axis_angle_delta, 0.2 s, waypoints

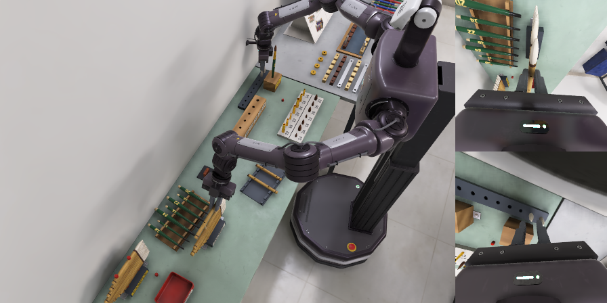R 570 -393 870, 0 0 -100, 24 -97 0, 22. L 565 444 955, 10 43 -90, -98 22 0, 12. Base. Camera 331 986 2220, 17 -52 -84, -96 -27 -3

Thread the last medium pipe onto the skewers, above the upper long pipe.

right position: 0.0 -0.1 -1.3; rotation: -0.71 0.03 -0.71 0.7
left position: 0.0 0.0 -1.3; gripper: 0.0
base: 0.0 0.0 0.0
